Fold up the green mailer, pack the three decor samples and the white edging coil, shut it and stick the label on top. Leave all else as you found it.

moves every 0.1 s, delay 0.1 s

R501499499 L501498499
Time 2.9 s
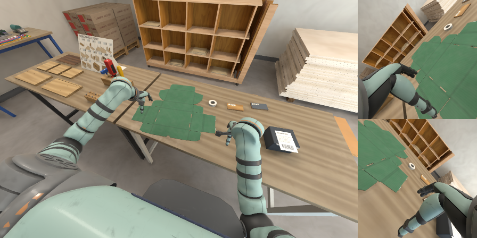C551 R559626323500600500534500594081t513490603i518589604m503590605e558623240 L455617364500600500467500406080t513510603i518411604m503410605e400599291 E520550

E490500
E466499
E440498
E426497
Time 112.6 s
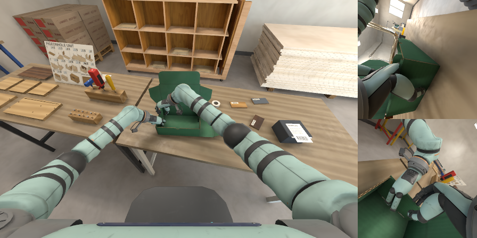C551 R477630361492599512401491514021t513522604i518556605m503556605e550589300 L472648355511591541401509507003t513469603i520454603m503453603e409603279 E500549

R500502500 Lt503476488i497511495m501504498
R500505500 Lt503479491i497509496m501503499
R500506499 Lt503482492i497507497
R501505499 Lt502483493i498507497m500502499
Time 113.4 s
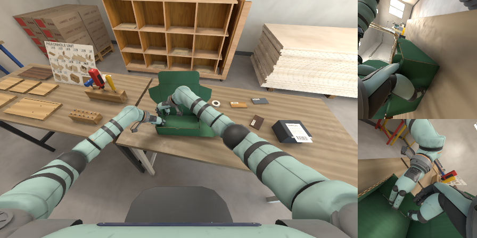C551 R478633361492599512401490514020t513522604i518554605m503555604e550590299 L472648356511591541401509508005t513470603i517453603m504452603e409603279 E500549

R503504499 L501500500t502487495
R502505499i500502501 Lt502485495i500507498m500504499
R502506499m500503502
R502507499
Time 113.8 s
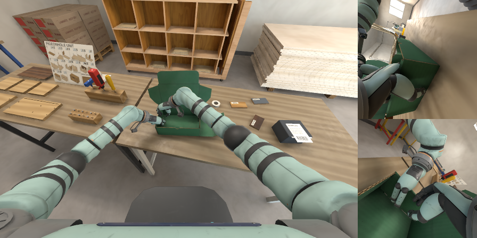C551 R478634361491599512402489514021t513522604i518557606m503555605e551591299 L472648355511591541401509508005t513470603i518453603m504452604e409603279 E500549

hold
hold
Ri500499499
hold
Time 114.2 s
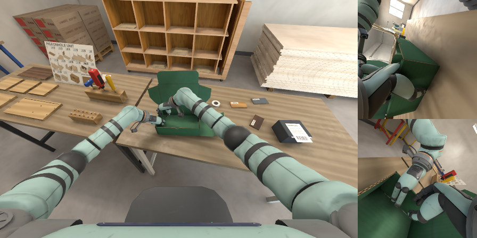C551 R479634361490599512402489514022t513522604i518557606m503556605e551592299 L472648356511590541401509508005t513470604i518453604m504452604e409603279 E500549

hold
hold
R502499499 Lt502482493i499509497m500505498
R502492499 Lt504472486i499515493m500508496
R500489499 L501500500501500501500t504470484i499516492m500509495
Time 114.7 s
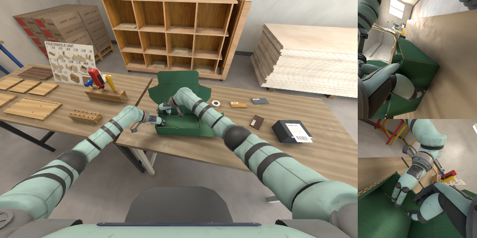C551 R479634361491599512402489514022t513522604i518556605m503557606e551592299 L472648356512590541401509508004t513470604i518453604m504452604e409603279 E500549

R500489499m500499499 L501500499501500502500t504469483i498517491m500510495
R500493499 L501501499501500503500i497517491
R499496499 L501500500501501504500
L501500500501501504500m501511495
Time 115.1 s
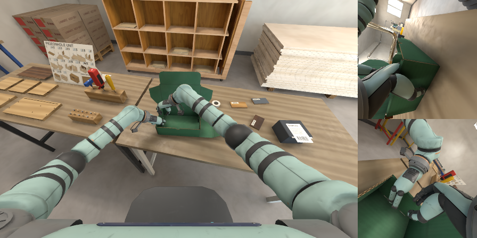C551 R479630361492599511401490514022t513522604i518556605m503557606e552590299 L472648355509591541400506508003t513469604i517454604m503453603e409603279 E500549

R499498500 L501500499501500503500
L501500499501500503500
R499498499 L500500499501500504500
hold
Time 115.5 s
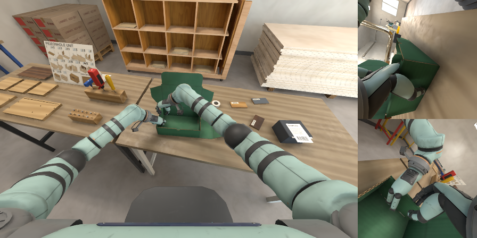C551 R478630361492599511401491514022t513522604i518556605m503556605e551590299 L472648355503591542400500508003t512469604i517454604m503453604e409602280 E500549

hold
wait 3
R501498498
hold
R501499498
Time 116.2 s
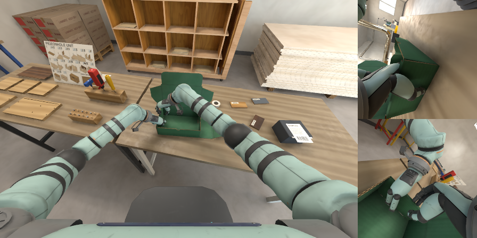C551 R478630361492599511401491514022t513522604i518556605m503556605e551590299 L472648355502591542400498508003t512469604i517454604m503453604e409602280 E500549

hold
hold
R499501500500501500500
R498504500
R499504500
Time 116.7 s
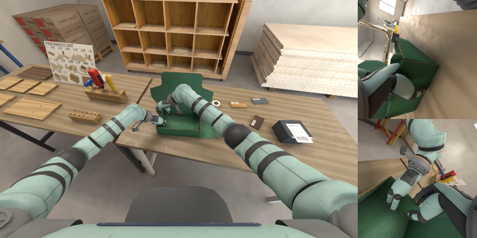C551 R478630361492599511402491515022t513522604i518556605m503556605e551590299 L472648355502591542400498508003t512469604i517454604m503453604e409602280 E500549

R501505499
R502506499
R502508499
hold
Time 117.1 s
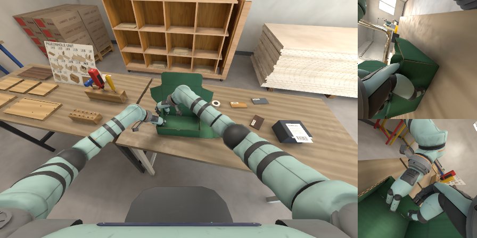C551 R477631361491599512402490515021t513522604i517555604m503556605e550590299 L472648355502591542400498508003t512469604i517454604m503453604e409602281 E500549

Ri501502502
hold
Ri501503502
hold
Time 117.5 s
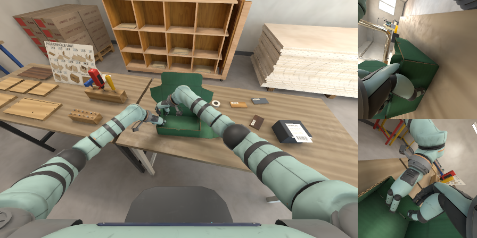C551 R477631361491599512402489515021t513522604i517554605m503556605e550590299 L472648356502591542400498508003t512469604i517454604m503453604e409602281 E500549

R503509499 Lt504472486i500515493
R503511499i501504502 Lt503475488i500513494m501509495
R503513499i501504502 Lt503478491i501511496m501508496
R504515499 Lt503480492i502510496
R504517499i501505501 Lt503481492m501507496
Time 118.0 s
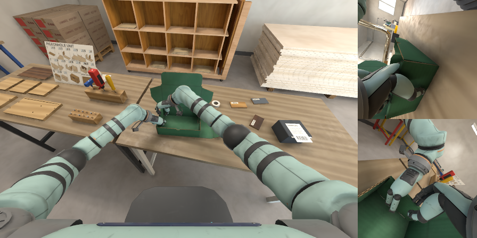C551 R477631362490599512402488515021t513522604i517555605m503556605e550591299 L472648356502591542400498508004t512470604i518453604m503453604e409602281 E500549

Lt502482493i499509497m501507497
hold
Ri502504502 Lt502483494i500508497
hold
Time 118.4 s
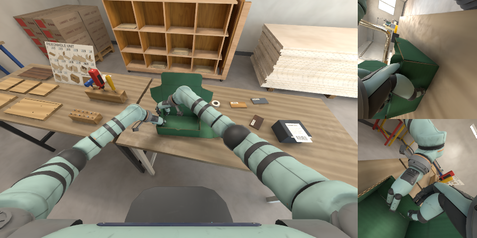C551 R477631362489599512402487515021t513522604i517556605m503556605e550591300 L472648356502591542400498508004t512470604i517453605m503453604e409602282 E500549

Lm501506497
hold
Lt503484494
hold
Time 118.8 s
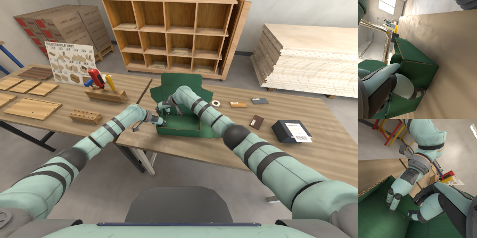C551 R477631362489599512402487515021t513522604i518556605m503556605e550591299 L472648356502591542400498508004t512470604i517453604m504453604e409602282 E500549

hold
hold
R503508499 L500499500t502488496i500506498m500505498
R503500499 L500498500t501496499i500502499m500502499
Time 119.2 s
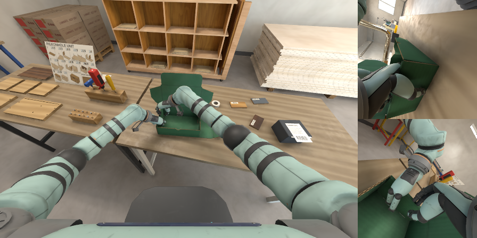C551 R477631362489599512402488515022t513522604i518556605m503556605e550591299 L472648356502591542400498508004t512470604i517453604m504453604e409602282 E500549

R504493499 Lt500501500i500499500m500499500
R507486498501499499500t500497501i501505501m500503500 L500497499t500501500i500499500m500499500
R520481495502499501500t500494500i499505499m500506500 L501496498t500502500i500498500m500498500
R535480492502500502500t500494500i499503499m500506500 L501496498t500499500i500501500m500500499
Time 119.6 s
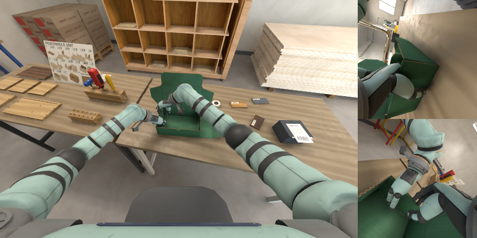C551 R481627360491599512402489514026t513521604i519561607m503558605e557591298 L472648355502591542400498508008t512472604i517451605m504451605e409601280 E500549

R546482491502500503500i499500499 L502494498499500500500t500503500i500497500m500497500
R551485491502500504500i499499499 L502492499498499500500t500509500i500491500m500491500
R552490491502499504500 L501488500497498500500t500514499i500487500m500488501
R553495491503499504500 L500483500496497500500t501510500m499490501
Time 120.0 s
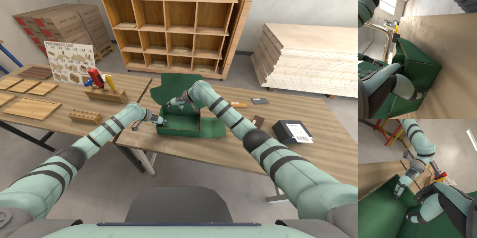C551 R497621358487598516402485514034t513516604i518563606m503563605e571595295 L472646355502591541400499508014t512475605i518448605m504447605e408601281 E500549

R553498491503500505500e536511477 L500479499495496499500
R553499491502500505500e533510476 L500478499495495499500
R554499491503499504500e532507476 L501477500494495499500
R553501491503499504500 L502478500493495499500t500501500i500498500m500498500
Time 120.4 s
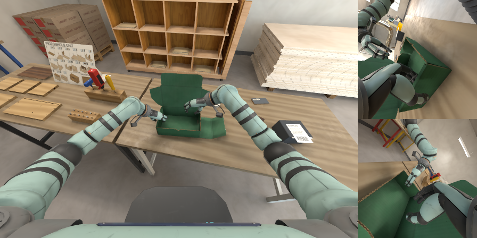C551 R520620354480596520403477513034t513516604i517562605m503563605e588600285 L472638355500594534400500502034t513485604i518438605m504438605e406596283 E500549

R553504491503500505500 L506482501493494499500
R552508491503500505500 L512486502492493499500t500501500m500498500
R550514492503499504500 L520491502489492499500t500501500
R547519493503499504500 L527497503488491498500
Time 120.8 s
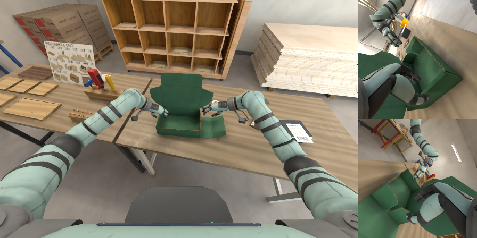C551 R546623351472593525405469510034t513516604i517562605m503563605e603602271 L476630356499598521400501491037t513485605i518436605m503436606e410591290 E500549

R545521494502500504500 L530502504488490498500
R540520494502500503500 L531506503488491499500
R528514495502500502500 L530517501492493499500
R516508497501500501500 L528528499496496499500
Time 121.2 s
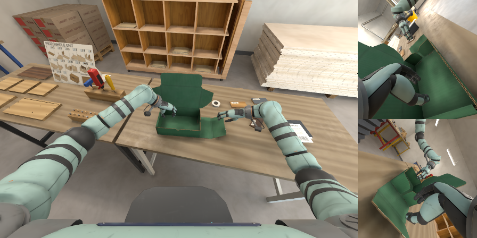C551 R564632348467590528408463508034t513516604i517562605m503563605e606604264 L489632357499600503403500477037t513486604i518436605m503435606e422590296 E500549

R507503498 L526535498
L522537497
L513531497
L504521498
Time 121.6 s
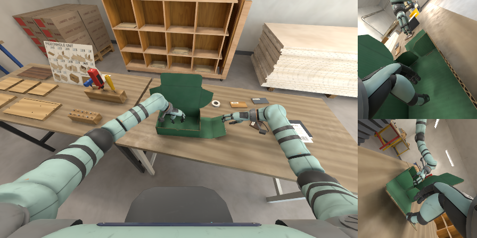C551 R567633348466590529408462508034t513516604i517562605m503563605e606604264 L500648356500600500403500475037t513486604i518436605m503435606e434595295 E500549

L500510499
L498509498500500500500
hold
Li501499501m500498501
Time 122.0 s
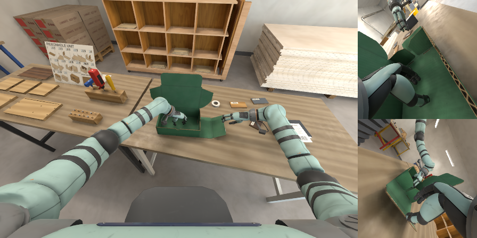C551 R567633349466590529408463508034t513516604i517562605m503563605e606604266 L501650358500600501403500474038t512487604i517436605m503437605e436595297 E500549

Lt501498500m500497501
Lt501497500
R498498500 Li501498501m500496501
R498498501 Lt501496501
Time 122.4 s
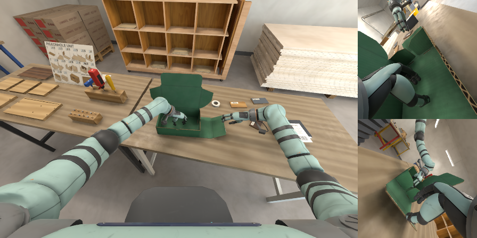C551 R567633349466590529408463508034t513516604i517562605m503563605e606604266 L501650357500600500403500474038t512488604i518437605m503437605e436595296 E500549

Li501497501
Lm500497501
Lt501496500
hold
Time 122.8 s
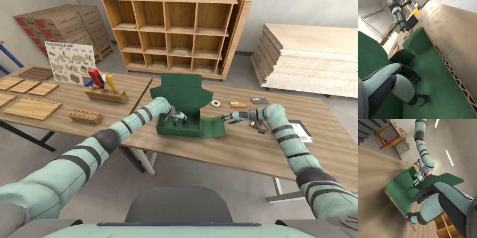C551 R567633349466590529408463508034t513516604i517562605m503563605e606604266 L501650357500600500403500474039t512487605i518436606m504435605e436595297 E500549

R498507500
R494521500 Lt501495499i500497500
R488523501t500505500i500495500m500495500 Lm500498500
R482514502 Li500496500
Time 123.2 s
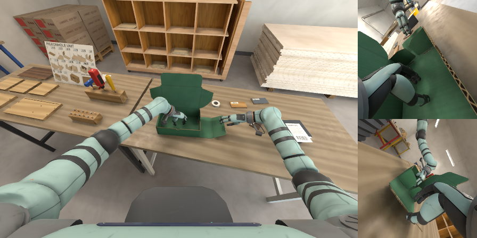C551 R564640349466590529408462508033t513517604i517561605m503562605e602606266 L501650357500600500403500474039t512487604i518436605m504435605e435595296 E500549

R482506502m500495500
R490501501t500498500i500495500m500495500
R497499501m500495500
Ri500495500m500495500
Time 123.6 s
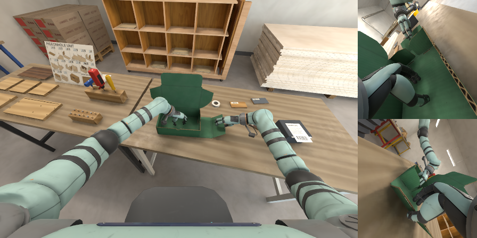C551 R560642350466590529408463508025t513519604i517556605m503556605e600608266 L501650357500600500403500475039t512487604i518435605m504434605e436595296 E500549

R499498500i500495500m500494500 Lm500499501
Ri500495500m500494500 Lt502495501
Ri500495500m500494500 Lm500500501
Ri500495500m500494500 Lt502494501
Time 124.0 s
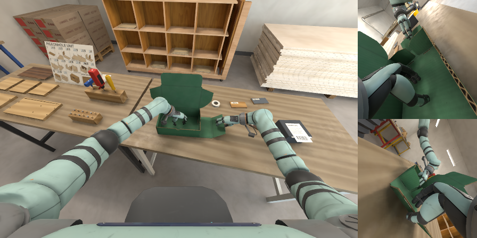C551 R559642350466590529408463508020t513516604i517550605m503548606e600608266 L501650357500600500403500475039t512487605i518435605m503434605e436595297 E500549

R500498501i500495500m500494500 Lt502494500
R499498501i500495500m500495499
Rt500503500i500497500m500499499
R499498500t500509499i500497498m500498499 Li501498501
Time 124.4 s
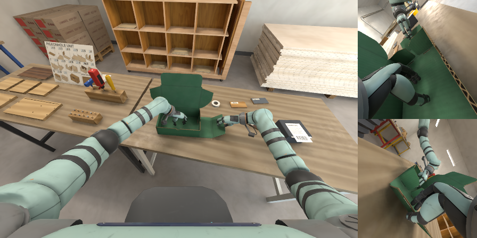C551 R559641350466590529408463508015t513516604i517545606m503543605e600608267 L501650357500600500403500475039t512487605i518435605m503435605e436595297 E500549

Rt501515497i500493496m500497498 Lm500500501
Rt502520495i499490495m500495497 Lt502494499
hold
Rt501513496i499491497m501495499
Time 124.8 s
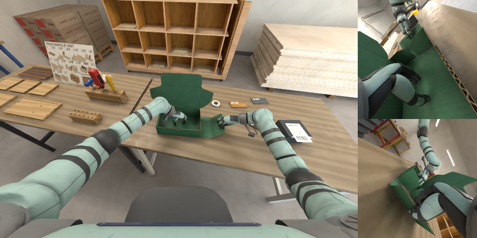C551 R559641350466590529408463508000t513527603i517540603m503540603e600608266 L501650357500600500403500475039t513487605i518435606m504435606e436595297 E500549

Lt502493499i500498500
Rt501513496i500490496m501495499
Rt501515496i500489496m500494498
Rt501515495 Lm500501500
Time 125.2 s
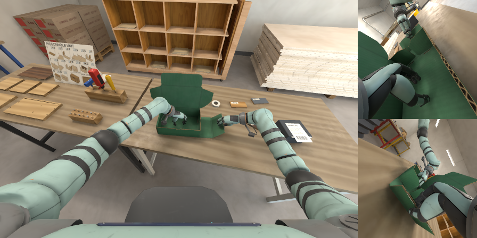C551 R559641350466590529408462508000t513527603i516539604m504539604e600608266 L501650357501600501403501475039t513487604i518435606m504435605e436595296 E500549

hold
R501500501 Li500499500
Lt502492499
hold
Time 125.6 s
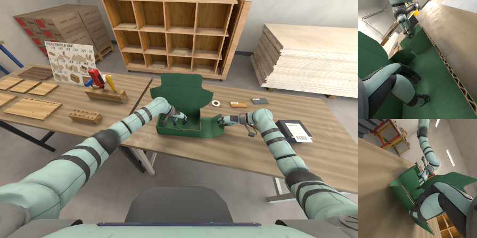C551 R559641350466589529408462508000t513527604i516538604m504538605e600608267 L501650357500600501403501475039t513487604i518435605m503435605e436595296 E500549

hold
R494487501499500493500 Lt502493500
R486475502499500486500e507490507
R480472502499500482500 Li500499501
R476473503498500481500 Lt501497501m500501501
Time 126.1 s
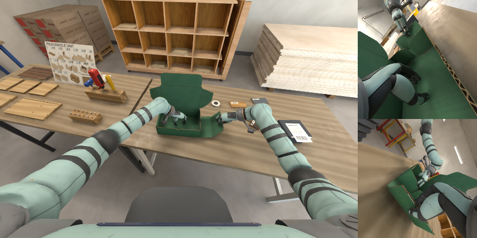C551 R554634350482594528403479508000t513527604i516538604m504538605e602604270 L501650357500600500403501475034t514482604i518435605m503435605e435595296 E500549

R473477503498500480500 Lt501498501
R471480503498500480500 Lt500499500
R469483504498500481500 Lt500501500
R467487504498500481500
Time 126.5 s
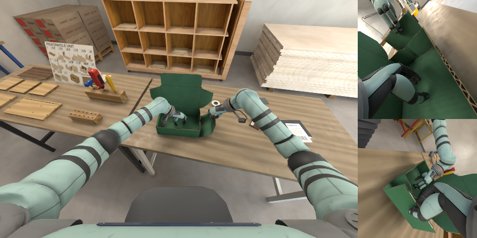C551 R544626351508596525401506509000t513527604i516537604m504538605e601597279 L501650357500600500403501475033t514482604i518436606m503436606e435595297 E500549

R466491504498500482500 Lt500502500i501498500
R466495504498500483500e468487530 Lm500499500
R465499504499500483500 Lt499503501i501497500
R467501503499500484500 Lt499504501
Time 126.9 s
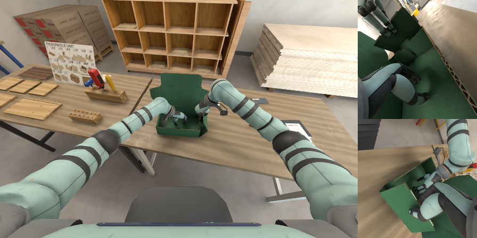C551 R531623352534591523406533509000t512527603i516537604m503538605e591590293 L502650358501600501403501474033t514483604i518436605m503436605e436595296 E500549

R479500502499500491500 Lm500499500
R494500501t501511497i500493497m501496497 Lt499505501m500499500
R509499500500499508500t500504499i500498499m500498499 Lt499506501
R519498499501499515500t500499500i500501500m500501500 Lt499507501
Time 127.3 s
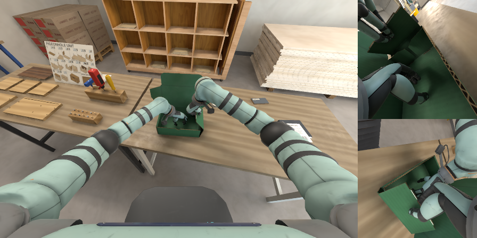C551 R526623353541589523409540508000t512526604i515537604m504538605e583587298 L502650357500600500403500474034t513482604i518434605m503436605e436595296 E500549

R523498498501500518500t500499500 Lt499508501i500499500
R524499498501500518500t500499500i500502501m500502500 Lt499509501
R523501499501499516500t500499500i500504501m500503500
R522503499501499515500t500496500i500510501m500508500 L495510499500500500500t499509500i500499500
